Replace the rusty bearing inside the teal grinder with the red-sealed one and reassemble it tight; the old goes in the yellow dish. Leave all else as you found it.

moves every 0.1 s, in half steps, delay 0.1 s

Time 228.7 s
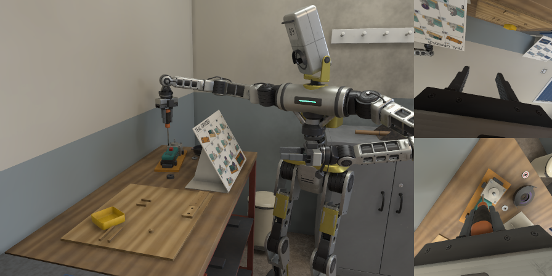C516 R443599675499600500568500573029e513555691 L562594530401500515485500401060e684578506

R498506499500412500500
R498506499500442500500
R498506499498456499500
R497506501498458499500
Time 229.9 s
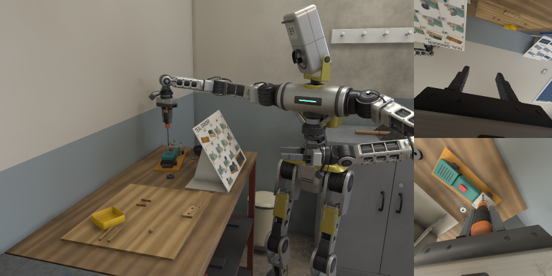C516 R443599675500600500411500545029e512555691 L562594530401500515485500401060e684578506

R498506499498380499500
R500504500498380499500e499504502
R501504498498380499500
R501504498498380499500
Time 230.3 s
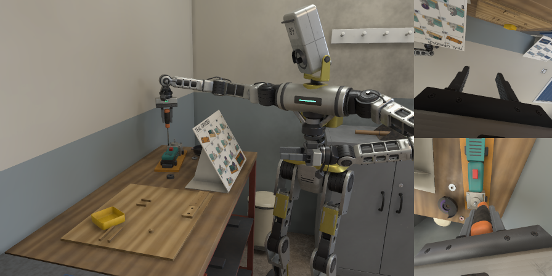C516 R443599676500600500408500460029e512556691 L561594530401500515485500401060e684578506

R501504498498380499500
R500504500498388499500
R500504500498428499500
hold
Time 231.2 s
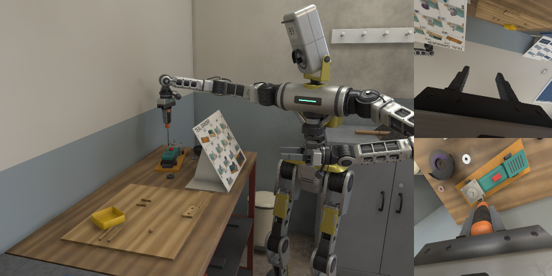C516 R443599676501600500460500408029e512555691 L561594530401500515485500401060e684578506

R502494501500592500500
R500500500500612500500
R500500500500616500500e499504502
R500500500500618500500
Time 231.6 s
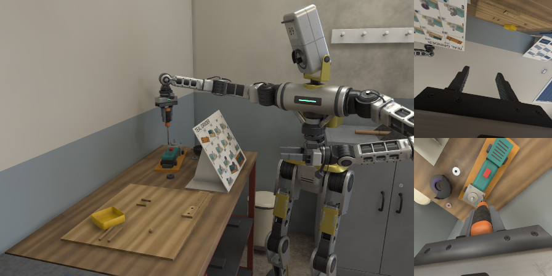C516 R443597675500600499418500443029e512555691 L561594530401500515485500401060e684578506

R500498500500618500500
R500498500500616500500
R500500500500616500500
R500500500500618500500
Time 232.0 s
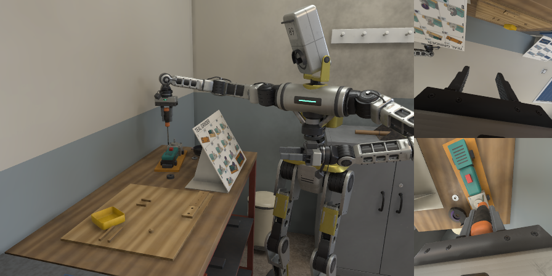C516 R443597675500600499407500537029e512555691 L561594530401500515485500401060e684578506

R500500500500618500500
R500500500500618500500e499506502
R500500500500618500500 Le499492497
R498498499500616500500
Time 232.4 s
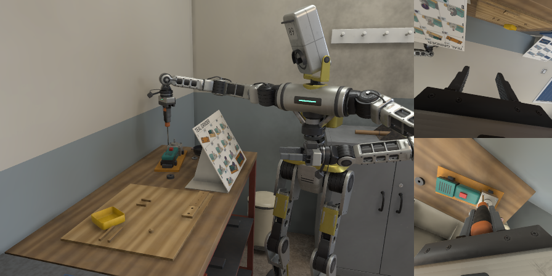C516 R443598675499600499470501595029e513556691 L561594530401500515485501401060e684577506

R500500500500616500500e497502501
R500500500500618500500
R500498500500618500500
R500500500501618498500
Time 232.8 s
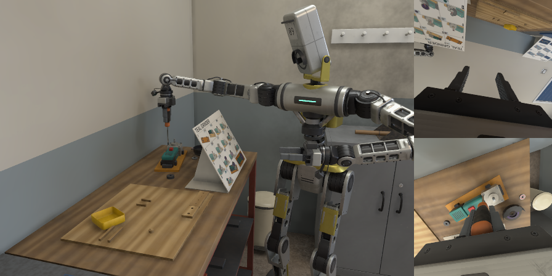C516 R443597675499600500553501584029e513556691 L561594530401500515485500401060e684577506

R500500500501618498500
R500500500500618500500
R502500501500616500500
R502500501500616500500
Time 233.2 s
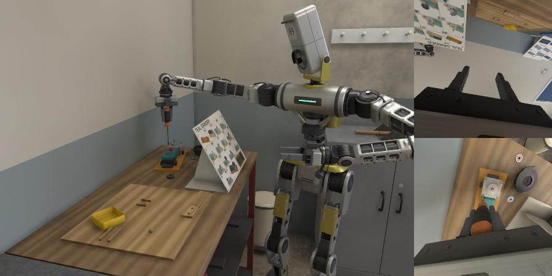C516 R443597675500600500599500513029e512556691 L561594530401500515485500401060e684577506

R500500500500610500500
R500508500500570500500
R500516500500518500500
R500512500500456500500e502506504
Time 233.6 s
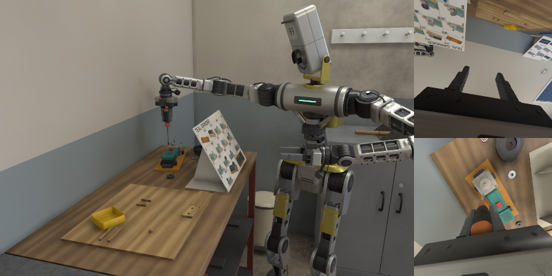C516 R443599675500600501588500452029e512555691 L561594530401500515485500401060e684577506

R500506500500406500500e501506503
R498506499500384500500
R498506499500382500500
R498506499500380500500
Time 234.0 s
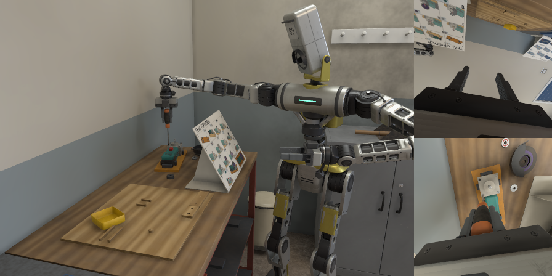C516 R443599675500600500600500506029e513556691 L562594530401500515485500401060e684577506

R498506499500380500500
R498506499500380500500
R498506499500380500500
R498506499500380500500
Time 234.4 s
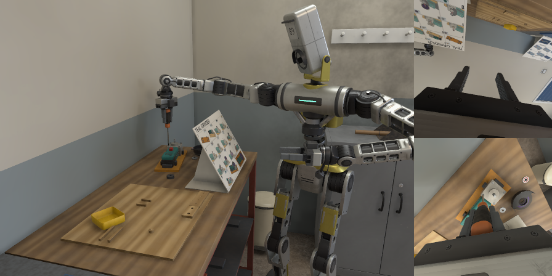C516 R443599675499600500551500586029e513555691 L562594530401500515485500401060e684577506

R498506499498380499500e501504503
R497506501498380499500
R498506499498380499500
R498506499499380502500
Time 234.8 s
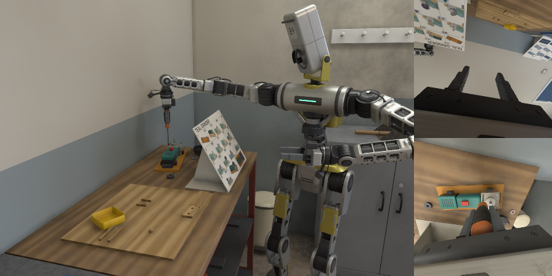C516 R443599675500600500466500594029e513556691 L562594530401500515485500401060e684577506

R498506499499380502500
R498506499498380499500
R498506499498380499500
R499506497498380499500e499506502
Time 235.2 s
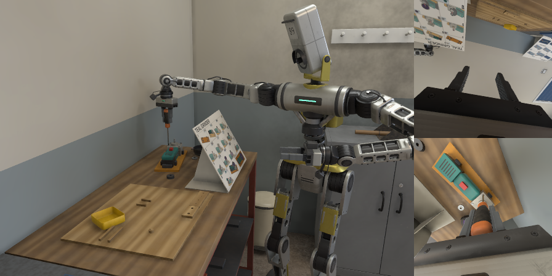C516 R443599676500600500406500535029e513555691 L562594530401500515485500401060e684577506

R499506497498380499500
R499506497498380499500
R498506499498380499500
R500506500498380499500
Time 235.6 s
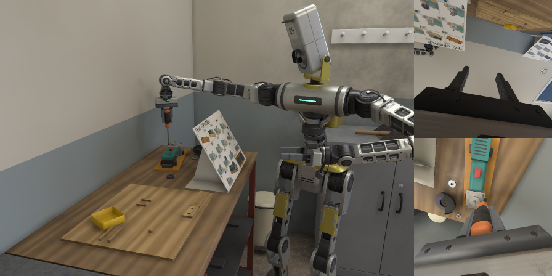C516 R443599675500600500413500450029e512556691 L562594530401500515485500401060e684577506

R499506497498388499500
R499506497500428500500
hold
R500506500498494499500
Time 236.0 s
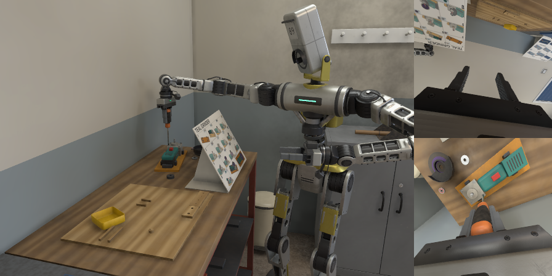C516 R443599675500600500460500408029e512555691 L562594530401500515485500401060e684577506

hold
hold
R498496499
R498488499499506497500
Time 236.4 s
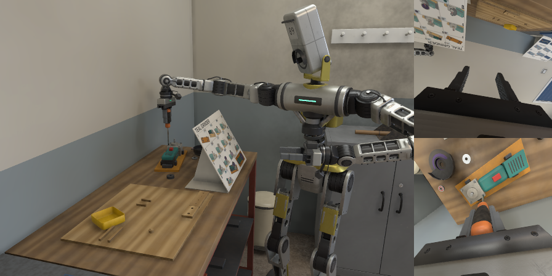C516 R443599676500600500460500408029e513555691 L562594530401500515485500401060e684577506

R501486498500548500500
R501492498500592500500
R500498500500612500500
R498502499500616500500e499504502
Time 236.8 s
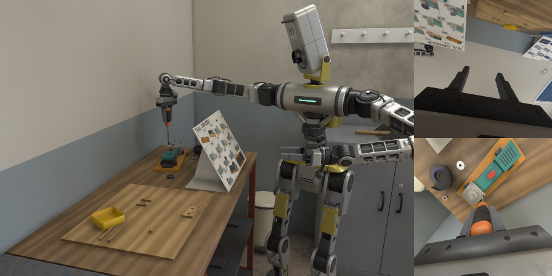C516 R443597675501600499431500427029e512555690 L561594530401500515485500401060e684577506

R500500500500618500500
R500498500500618500500
R500498500500616500500
R500500500500616500500
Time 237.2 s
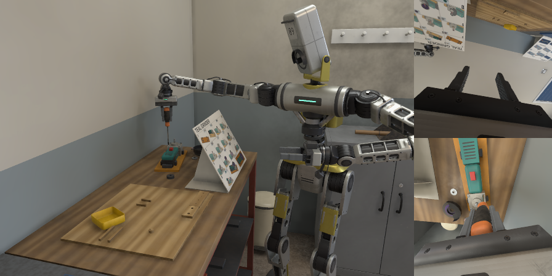C516 R443597675500600499401501516029e512556690 L561594530401500515485500401060e684577506

R500500500500618500500
R500500500500618500500
R500500500500618500500e499504502
R500500500500618500500
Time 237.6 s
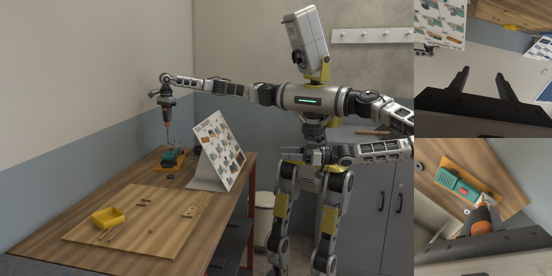C516 R443597675500600499440501580029e512555691 L561594530401500515485500401060e684577506

R500500500500616500500
R502500501501616498500
R500498500501618498500
R500500500500618500500
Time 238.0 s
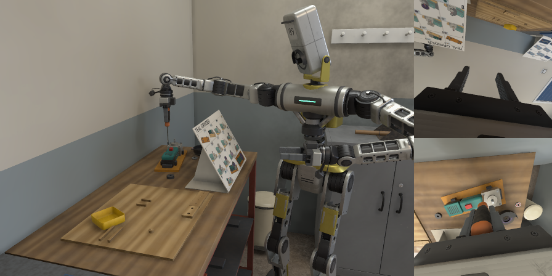C516 R443597675500600500534500594029e512556691 L561594530401500515485500401060e684577506

R500500500500618500500
R502500501500618500500
R500500500500616500500e497508498 Le499500502
R500498500500616500500
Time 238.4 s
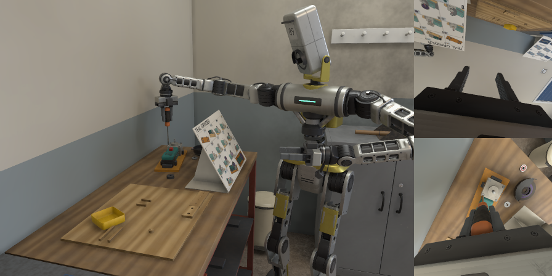C516 R443597676500600501594500534029e512556691 L561594530401500515485500401060e684577506

R498498499500618500500
R502502501501610498500
R500510500500570500500
R500516500500518500500
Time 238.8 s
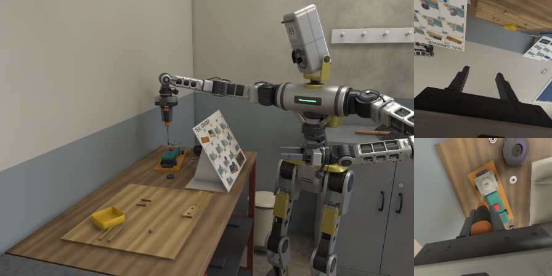C516 R443597675500600501592500462029e512556690 L561594530401500515485501401060e684577506

R500512500500456500500
R500506500500410500500
R500504500500388500500
R500506500500384500500
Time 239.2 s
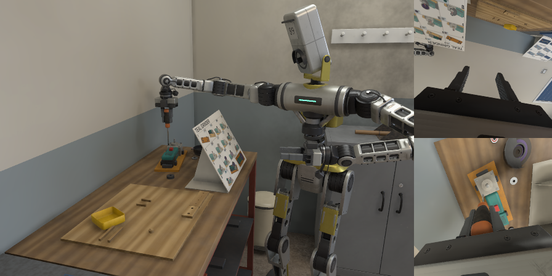C516 R443599675500600501600500493029e512556691 L562594530401500515485500401060e684577506

R499506502500384500500
R497506501500384500500
R498506499500384500500
R498506499500384500500e499504502
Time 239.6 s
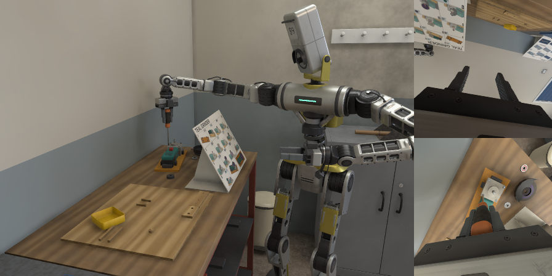C516 R443599675500600500571500571029e513555691 L562594530401500515485500401060e684577506

R498506499500382500500
R498506499500382500500
R498506499500384500500
R498506499498384499500
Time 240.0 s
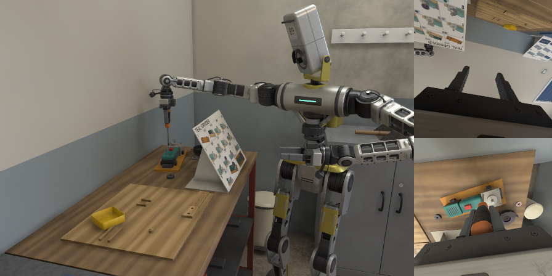C516 R443599675499600500493500600029e513556691 L562594530401500515485500401060e684577506

R498506499498384499500
R498506499500384500500
R498506499500382500500
R498506499498382499500e497504501
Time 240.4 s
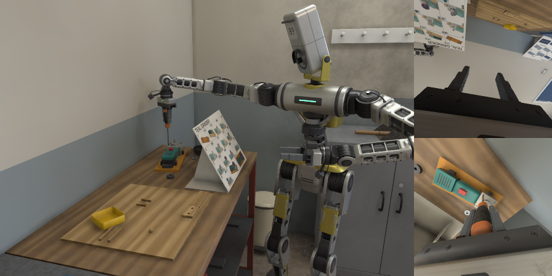C516 R443599675500600500428500569029e513555691 L562594530401500515485500401060e684577506

R498506499498384499500
R498506499498384499500
R500506500498384499500
R501506498498384499500
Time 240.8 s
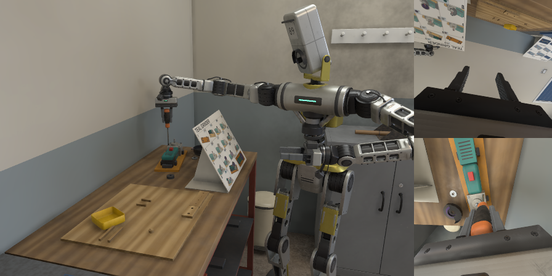C516 R443599675500600499400500491029e512556691 L562594530401500515485500401060e684577506

R499506497500382500500
R499506497500390500500
R498506499498430499500
hold
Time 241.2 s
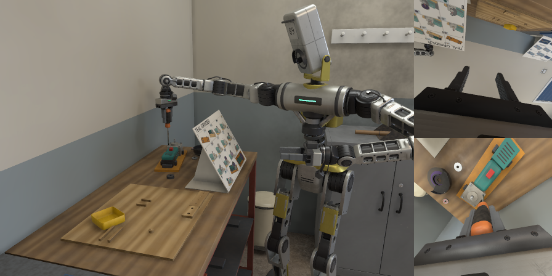C516 R443599675500600500445500416029e512555691 L562594530401500515485500401060e684577506

hold
hold
R501494498 L500500500500500500495
R501480498
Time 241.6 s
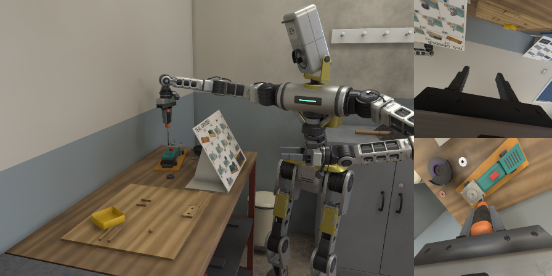C516 R443599675501600500449500414029e512555691 L562594530401500515485500401058e684577506

R499460497500502500500
R503446492500508500500 L500500500
R510440471500516500500
R518444443500520500500
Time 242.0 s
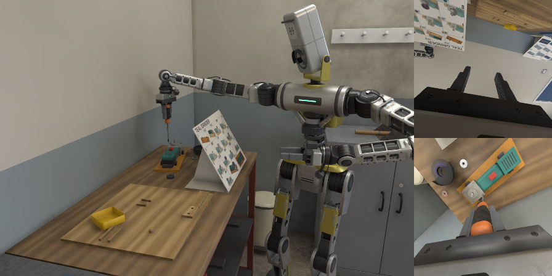C516 R443591675501600499447500415029e511555689 L561594530401500515485500401055e684577506

R530464410501522498500
R538486388500522500500
R541500379500522500500
R543502380498522499500
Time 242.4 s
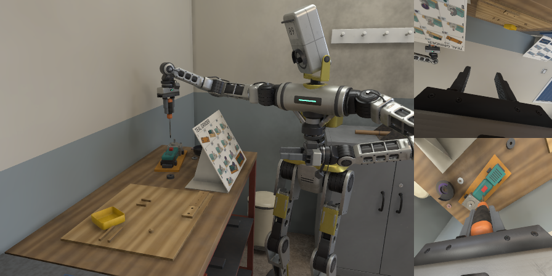C516 R450583654500600500433500426029e508556686 L561594530401500515485500401055e684577506

R542502377498520499500
R542500377498520499500e470504454
R540500378498522499500e469500446 Le501496498
R537498378498522499500
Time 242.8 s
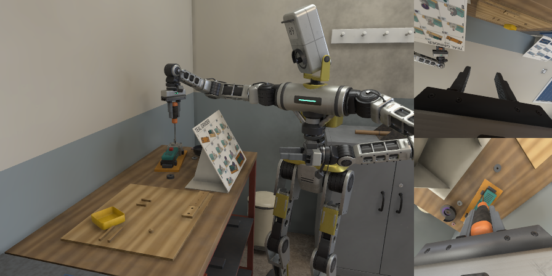C516 R460583628500600500422500438029e502557676 L561594530401500515485500401055e684577506

R532494378500522500500
R527492374500522500500
R520490374498522499500e474482404
R514488373498522499500e482460404
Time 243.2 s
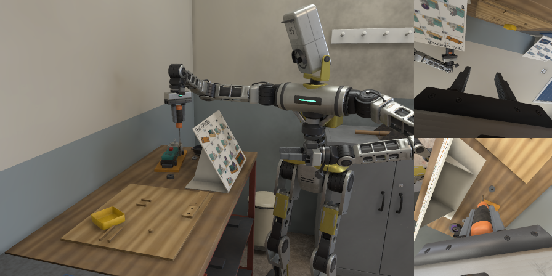C516 R466582604500600500414500449029e496557662 L561594530401500515485500401055e684577506

R510484372499522502500e492446404
R510484375499522502500e499454396
R526486381499522502500
R549492389500522500500
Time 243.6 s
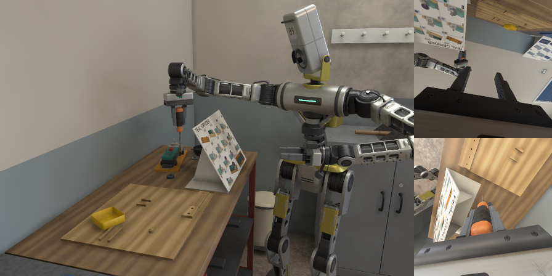C516 R469579577501600500407500464029e494548640 L561594530401500515485501401055e684577506

R574496405500522500500e515476431
R595500421497522501500e514476454
R608498434497522501500e512488460
R614500443498522499500
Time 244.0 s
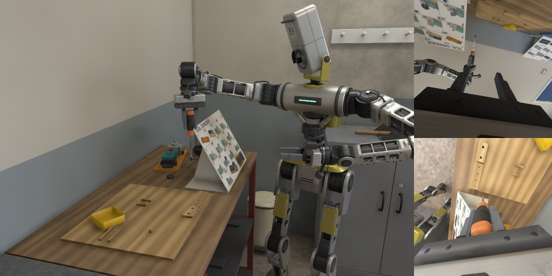C516 R487578554500600499402500482029e498543622 L561594530401500515485501401055e684577506

R614500446501522498500
R614500446501522498500
R616498444500522500500
R616502447498522499500
